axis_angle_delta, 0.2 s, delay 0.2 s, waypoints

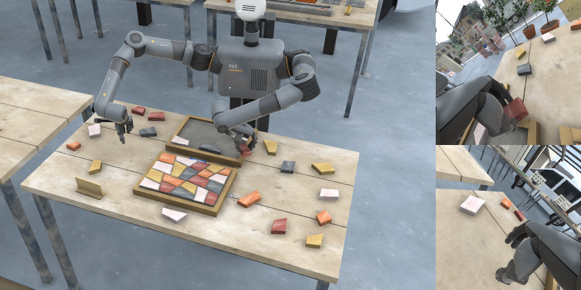R 355 -524 40, 1 1 -100, -99 -16 -1, 56, tips 16 10 124, 27 83 125, 6 83 125, -13 40 66. L 372 20 55, 0 1 -100, 45 -89 -1, 35, tips 16 -20 123, 26 -71 124, 6 -71 124, -13 -42 57. Base. Camera 1768 129 1190, -77 -12 -63, -16 99 0

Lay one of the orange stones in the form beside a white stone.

right position: 1.5 -10.0 0.0; rotation: -0.07 -0.02 1.00 12.9; gripper: 5.7; thumb: 0.0 0.0 0.0; index: 0.0 0.0 0.0; middle: 0.0 0.0 0.0; ring: 0.0 0.0 0.0
left position: -1.1 -1.8 0.0; rotation: 0.01 0.01 -1.00 16.9; gripper: 2.0; thumb: 0.1 -1.5 -0.3; index: -0.1 0.8 -0.1; middle: 0.0 0.7 -0.2; ring: 0.0 0.1 0.0
base: 0.0 0.0 0.0
